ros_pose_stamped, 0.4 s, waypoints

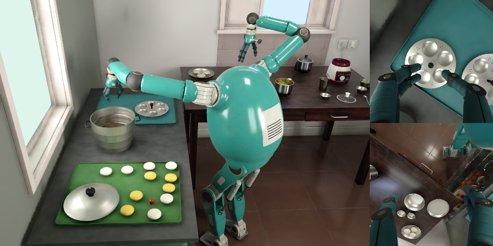R 245 -365 331, 0 0 -100, 0 100 0, 126, tips 0 -75 146, 12 74 147, -12 74 147. L 652 378 138, 23 -3 -97, -12 -99 0, 40, tips 0 29 146, 12 -28 147, -12 -28 146. Base. Camera -973 1333 1046, 62 -60 -51, -68 -73 2
right_pose: {position: {x: 0.2449, y: -0.3647, z: 0.3309}, orientation: {x: 0.000, y: -1.000, z: 0.000, w: 0.000}}
right_gripper: {position: 0.1261}
right_thumb: {thumb_x: 0.0000, thumb_y: -0.0749, thumb_z: 0.1456}
right_index: {index_x: 0.0115, index_y: 0.0736, index_z: 0.1467}
right_middle: {middle_x: -0.0115, middle_y: 0.0736, middle_z: 0.1467}
left_pose: {position: {x: 0.6522, y: 0.3781, z: 0.1385}, orientation: {x: 0.991, y: -0.058, z: 0.118, w: 0.009}}
left_gripper: {position: 0.0403}
left_thumb: {thumb_x: 0.0000, thumb_y: 0.0293, thumb_z: 0.1455}
left_index: {index_x: 0.0115, index_y: -0.0281, index_z: 0.1469}
left_middle: {middle_x: -0.0115, middle_y: -0.0282, middle_z: 0.1463}
base: {forward: 0.0000, left: 0.0000, turn_left: 0.000}

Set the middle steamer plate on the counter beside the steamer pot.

right_pose: {position: {x: 0.2448, y: -0.3648, z: 0.3313}, orientation: {x: 0.000, y: -1.000, z: 0.000, w: 0.000}}
left_pose: {position: {x: 0.6590, y: 0.3733, z: 0.0771}, orientation: {x: 0.990, y: -0.073, z: 0.124, w: 0.009}}
left_gripper: {position: 0.0405}
left_thumb: {thumb_x: 0.0000, thumb_y: 0.0299, thumb_z: 0.1456}
left_index: {index_x: 0.0115, index_y: -0.0280, index_z: 0.1469}
left_middle: {middle_x: -0.0115, middle_y: -0.0286, middle_z: 0.1462}
base: {forward: -0.0001, left: 0.0001, turn_left: 0.000}
